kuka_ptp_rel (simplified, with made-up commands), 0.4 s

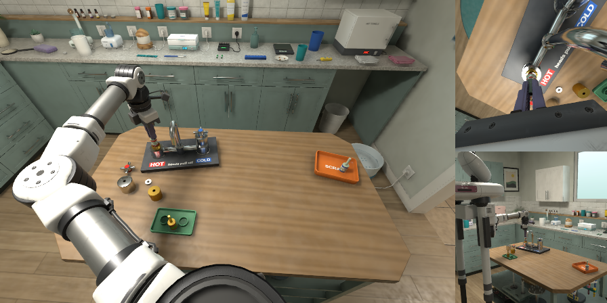R joints -55 92 86 67 89 94 -144, 835 230 974, 0 -1 -100, -74 -67 0, 7. Torso joints 671. Base. Head -4 46. Camera 253 -6 1464, 69 -5 -72, -8 -100 0

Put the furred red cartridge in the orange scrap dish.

PTP_REL {A1 8.12, A2 4.31, A3 -1.41, A4 -7.91, A5 -2.19, A6 3.79, A7 4.51}
GRIP(0.0)
